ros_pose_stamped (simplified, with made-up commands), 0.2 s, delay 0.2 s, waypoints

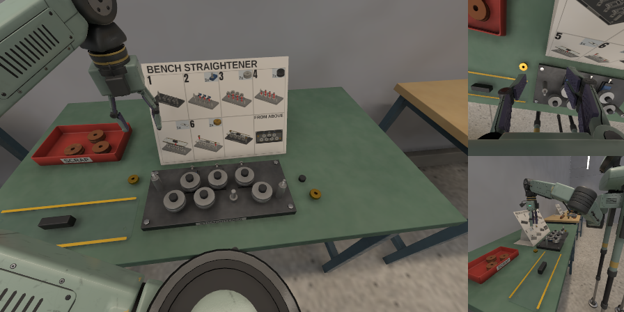R 643 177 189, 0 0 -100, 18 -98 0, 68. Base. Head -7 49. Camera 234 -9 496, 66 -8 -75, -12 -99 0
pose: {position: {x: 0.6432, y: 0.1767, z: 0.1894}, orientation: {x: 0.996, y: 0.088, z: 0.001, w: 0.002}}
gripper: {position: 0.0679}
base: {forward: 0.0000, left: 0.0000, turn_left: 0.000}
head: {pan: -0.120, tilt: 0.848}

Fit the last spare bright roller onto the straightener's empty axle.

pose: {position: {x: 0.6428, y: 0.1775, z: 0.1904}, orientation: {x: 0.996, y: 0.084, z: 0.001, w: 0.002}}
base: {forward: 0.0000, left: -0.0346, turn_left: 0.000}
